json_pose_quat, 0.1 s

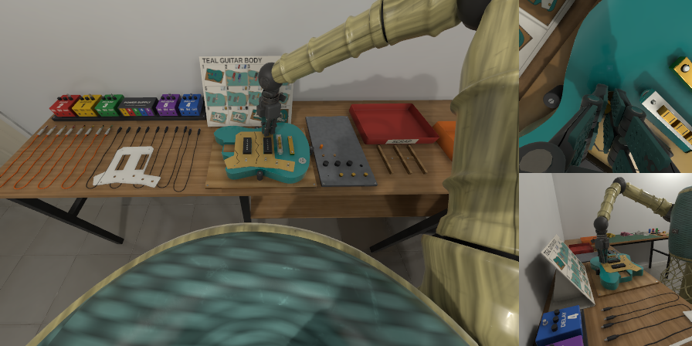R 735 42 83, 0 0 -100, -83 -55 0, 8. Base. Head 7 55. Camera 123 7 635, 57 7 -82, 12 -99 0
{"arm": {"position": [0.735, 0.042, 0.083], "rotation": [0.000, 0.881, -0.474, 0.001], "gripper": 0.008}, "base": [0.000, 0.000, 0.000], "head": [0.119, 0.960]}

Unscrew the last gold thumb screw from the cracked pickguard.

{"arm": {"position": [0.734, 0.042, 0.083], "rotation": [0.000, 0.968, -0.251, 0.001], "gripper": 0.000}, "head": [0.119, 0.959]}
